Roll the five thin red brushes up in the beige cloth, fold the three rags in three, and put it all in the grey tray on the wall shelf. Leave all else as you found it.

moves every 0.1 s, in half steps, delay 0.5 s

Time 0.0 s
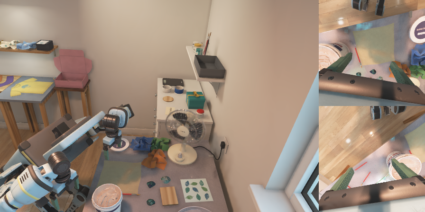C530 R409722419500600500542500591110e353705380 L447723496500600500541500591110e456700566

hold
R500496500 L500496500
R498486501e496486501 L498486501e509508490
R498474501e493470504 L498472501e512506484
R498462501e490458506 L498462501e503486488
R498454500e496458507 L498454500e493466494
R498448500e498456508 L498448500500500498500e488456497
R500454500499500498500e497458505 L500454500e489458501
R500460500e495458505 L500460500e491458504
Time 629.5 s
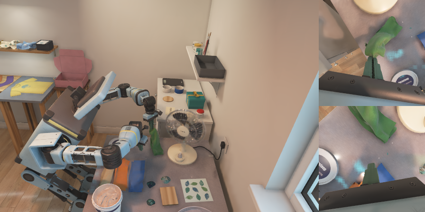C530 R487759546521597515591487461000e452701464 L500750593513598488433500426003e442706656

R555522528502468482500
R555524528503468480500
R551524527503468480500
R544524523502470482500
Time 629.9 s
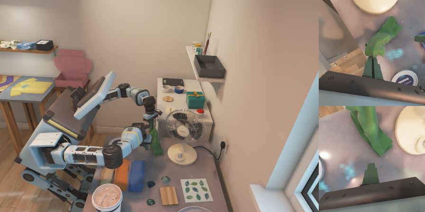C530 R497762551530593520594474480000e453704468 L500750593513598488433500426003e442706656

R531520516501482488500
R518518511
R507516506
R501516502
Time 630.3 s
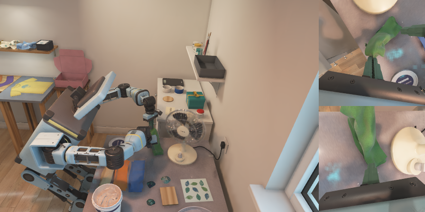C530 R509767557536588530592461502000e454710472 L500750593513598488433500426003e442706656

R500516500
R502516500
R500510500
R500504500
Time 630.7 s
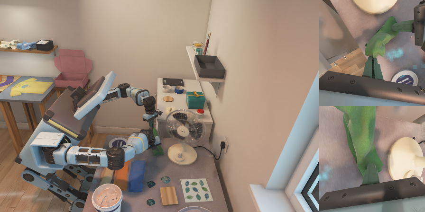C530 R513771559538586533590456509000e454714475 L500750593513598488433500426003e442706656

hold
hold
hold
R480504499500504500500 L494500501500512500500
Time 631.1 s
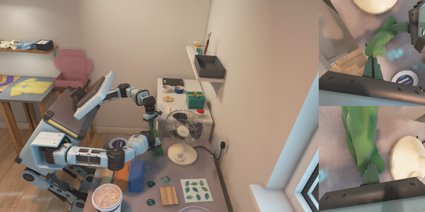C530 R513774560539586533589456509000e454715475 L500750593513598488433500426003e442706656

R459504500500510500500 L485500502498526500500
R449502500500514500500e500482490 L481500503498532500500
R451502500500514502500 L481500503498532500500
R451504500500512502500 L483500504498534500500
R451504500500512502500 L483500504498534500500
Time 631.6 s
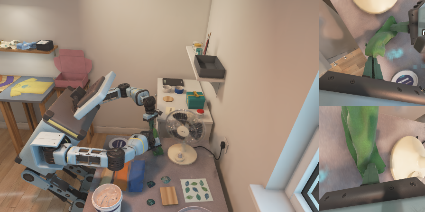C530 R512774560539586533589456508000e454715474 L500750593512598488431500428003e442706656

R451502500500514500500 L481502503498532500500
R451502498500514502500 L481500503498532500500
R453504497500514502500 L483502504498532500500
R460504494500512502500 L485506502500532500500
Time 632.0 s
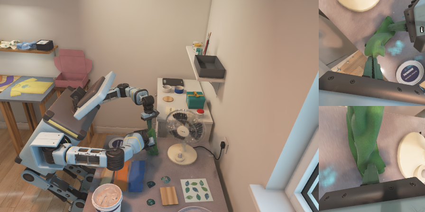C530 R502774560542586529590456500000e454712472 L496750594510598484415500447003e440708659

R467502490500508500500 L489514503502526500500
R477502484 L491520504504520501500
R484504480 L493526504504518501500
R489504479500500502500 L495528503504518499500
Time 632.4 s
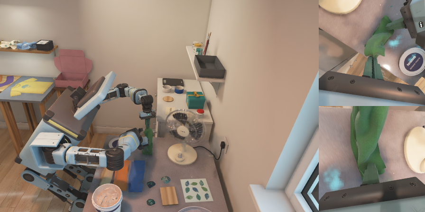C530 R492774559545586525589456491000e454711471 L492750594506598480405500469003e438709661

R491502479e497492481 L497530503504516499500
R493502480 L498530501504516501500
R495504480 L498530501504512501500
R498502483 L498528501504506501500
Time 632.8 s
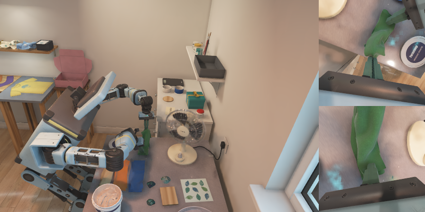C530 R487774557546586523589455487000e454711469 L489754595502598482401500486003e438711662

R499502485 L498528501504504499500e500502500
R499504485 L500528502504504499500
R499502485 L500526502504504499500
R499502485 L500528500504504501500
